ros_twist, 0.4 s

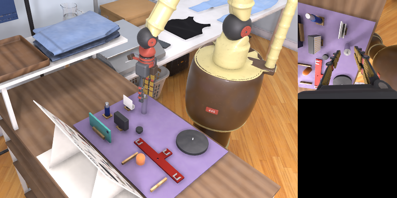R 387 -279 933, 0 1 -100, -99 13 0, 50. Camera 1341 134 1741, -72 -30 -62, -42 91 5

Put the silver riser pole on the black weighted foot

twist: {linear: {x: 0.001, y: -0.002, z: -0.057}, angular: {x: -0.01, y: 0.00, z: 0.00}}
gripper: {position: 0.040}
